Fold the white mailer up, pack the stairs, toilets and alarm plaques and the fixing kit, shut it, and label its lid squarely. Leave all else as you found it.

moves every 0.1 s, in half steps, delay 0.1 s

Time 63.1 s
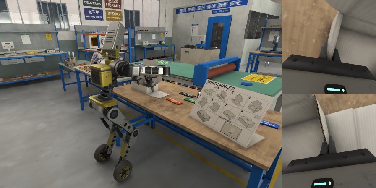C520 R528642648530592526565500424002e547572574 L489640697527594523566500425009e417555710

L502508501
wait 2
L502518501
L502526501501500502509
L502532501
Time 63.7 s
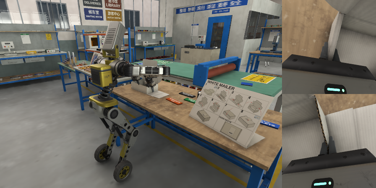C520 R528642648530592526565500424002e547572574 L489641697526594523566500425010e417555709

L502534501
L503534503500498500500
L503538503e510516499
L503538503e513512496
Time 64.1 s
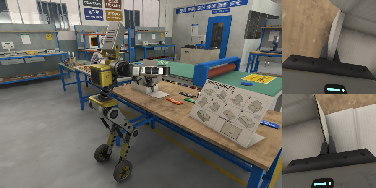C520 R528642648530592526565500424002e547572574 L489642697526594523566500425010e418555709

R501530498500500500537 L503540503502500499510e508518500
R501512496 L503540503502500499503e510520499
R503496495 Le510520499
R505492495
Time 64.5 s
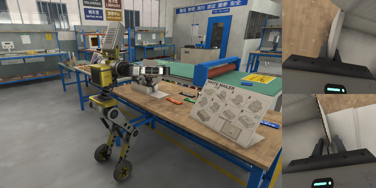C520 R528642648529592525565500424039e547572574 L489642696525594522566500425013e418555709

R503494503503500497500
hold
hold
hold
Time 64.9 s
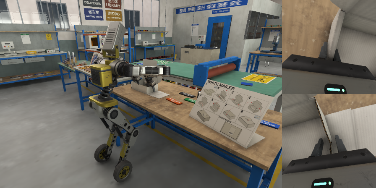C520 R528641647530592526565500424039e547572573 L489642696525594521565499424013e418555709

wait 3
R505506505
hold
R505506503
hold
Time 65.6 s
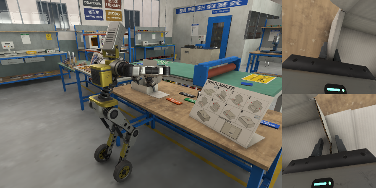C520 R529641647530592526565500424039e547572573 L489642696525594521565499424013e418555709

hold
R502496501499500502500 L502536506506498498487
R498458501492500508500 L502526508
R497416497484500517500 L502514508
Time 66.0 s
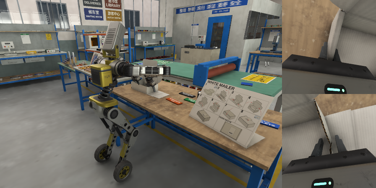C520 R528637647528593524565500424039e547570573 L489642696525594521565500424009e418555709

R503402487481500522500e503442489 L502512508e504508499
R515412473480500524497 Le506504498
R541452453480500524500
R565494436483500521500
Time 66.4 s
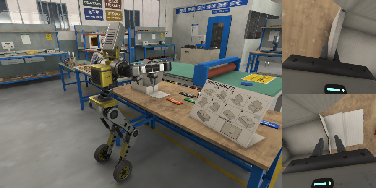C520 R531620643513598512565501424036e548561570 L489642696525594521565500424009e418554709

R571528426491498519500
R565546426499498517500
R559554428502500514500
R554560433504500513500
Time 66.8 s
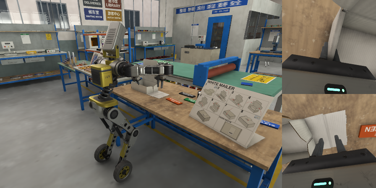C520 R547628625498600508565507425036e548566549 L489642696525594521565500424009e418554709

R542574449503500512500e492520455
R526584468502500506500
R509564489501500502500
R497536503
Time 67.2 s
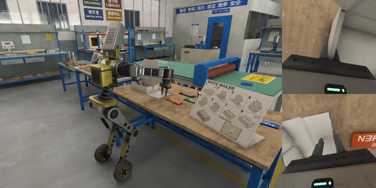C520 R553642617492599509565512425036e547569543 L489642696525594521565500424009e418554709

R493514510
R489514513
R488512516
R488508516
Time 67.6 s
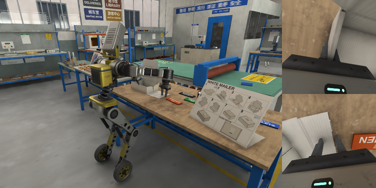C520 R553643617494599508565510424039e547571544 L489642696525594522566500424009e418554709

R488498516
R489486513505500505500
R487464514508500508500
R483446521511500509500
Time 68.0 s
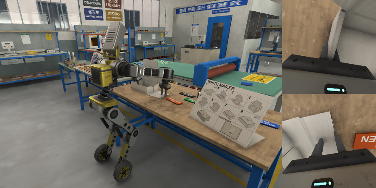C520 R552641618492599509565512424038e547571544 L489642697525595522565500424009e418554709

R475440530514498513500 L504512505
R471448531516498514480
R493480506
R522514473505500505463
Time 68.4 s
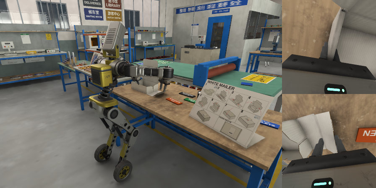C520 R549629621486598517563522426022e547568542 L489642697524595522566500425009e418554709

R536530457
R538534456
R530542467498500499500e497500488
R514552484495500495500e502504506
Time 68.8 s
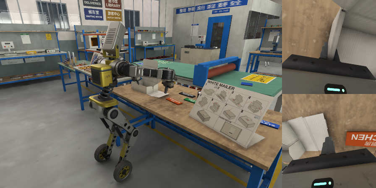C520 R557637612485597518563523426000e545569535 L489642697524595522565500424009e418554709

R502544499495500495500
R497532505498500499500
R493516510508500508500
R489502513519500516500
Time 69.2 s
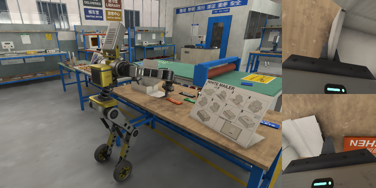C520 R557644612485597518563523426000e545571536 L489642697524595522565500424009e418554709

R483486519525500522500
R483468521527500524500
R478460531527500524500
R469468538524498520500
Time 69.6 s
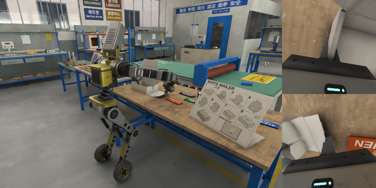C520 R555639615472590534558544432000e544572533 L489642697524595522566500424009e418554709

R464476543516498514500
R470478535
R475468530
R475456530
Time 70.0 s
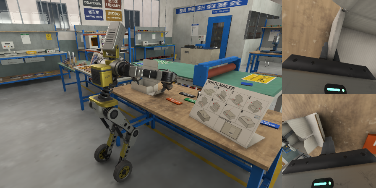C520 R548633622464584542554555437000e544573533 L489642697524595522566500424009e418554709

R469444538
R461440546e510480528
R473460530 Le501512502
hold
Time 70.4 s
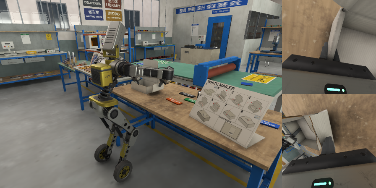C520 R541620630465584541555555437000e545569537 L489642697524595522565500424009e418554709

hold
hold
hold
R501502502
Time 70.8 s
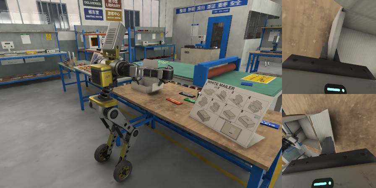C520 R541620630464584542555555437000e545569537 L489642697524595522565500424009e418555709

R497500505498500501525
R486488518497500497500e506490521
R472478535495500495540e510482535 Le506506498
R468484540492500492530
R468494540490500493537
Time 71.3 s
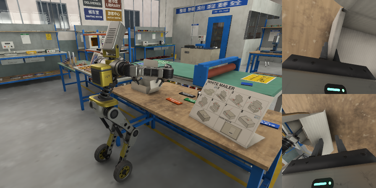C520 R538618634466585540555552435045e547567541 L489642697524595522565500424009e418554709

R468504540490500493500
R468512540490498493500
R469524538492498494500
R469534538495500495492
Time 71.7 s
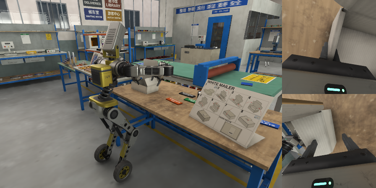C520 R531617643471590533559544432082e548566553 L489642697524595522565500424009e418554709

R474544532500500500500
R480546524503500503475
R488540516492500494500e499500534
R494532508478500481495
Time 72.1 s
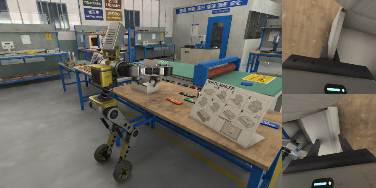C520 R525626650472590532559543431053e549569561 L489642697524595522565500424009e418554709

R501520504478500475500
R507518502484502473495
R511520501490502470500
R512524505493502469497
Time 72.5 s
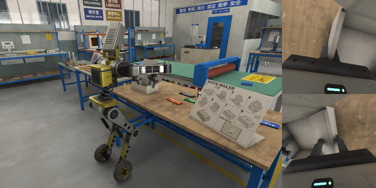C520 R525630651492598518564519426044e547564573 L489642697524595522565500424009e418554709

R512532507500504469500
R513538509504504470500
R512540507508502471500
R510538507509500473500
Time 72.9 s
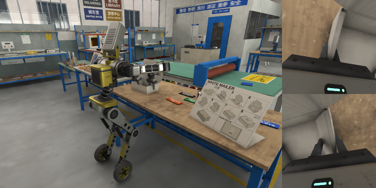C520 R526636652513598518565505424041e546564578 L489642697524595522565500424009e418554709

R507530504505500482500
R508518498502500493460
R513508488
R517508481
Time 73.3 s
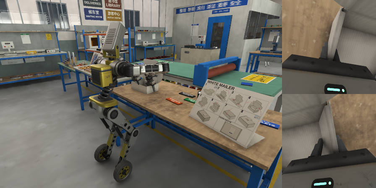C520 R528641653526594523566500424039e546566580 L489642697524595522565500424009e418554709

R513510486e503494489
Re501494498
hold
hold
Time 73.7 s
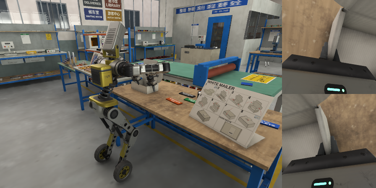C520 R530641650526594522565500424009e546565577 L489642697524595522565500424009e418554709

hold
R500522500
R500530500500500500509
R500536500
R500538500
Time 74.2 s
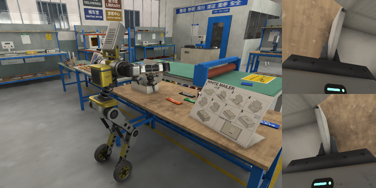C520 R530641650525594522565500424010e546565577 L489642697524595522565500424009e418554709

R500540500
R502544499
R502546499
R502546499504498499510
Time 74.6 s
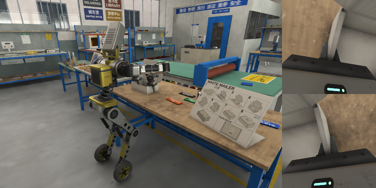C520 R530642650525594521565500424010e546566578 L489642697524595522565500424009e418554709

R502546501503498497503
hold
hold
hold
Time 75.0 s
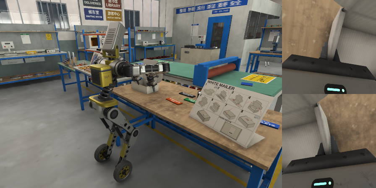C520 R530642650524595522566501424013e546566577 L489642697524595522565500424009e418554709

R504544499
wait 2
R504526499501502496523 L503506503503500495527
R503504497501502496526 L502496501503500497530
R498476492 L495470497
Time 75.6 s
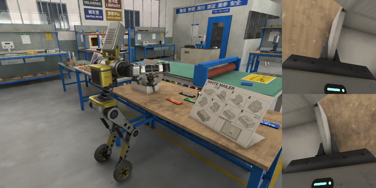C520 R530642650523595521565501424033e546566577 L489642697525594521565500424035e418554709

R489446489503500495500 L487442489501498498500
R482426486501500498500e503458482 L481426484500498500500
R481426484500500500505e500454485 L481426483499500502505
R483430484499500502500 L483428484
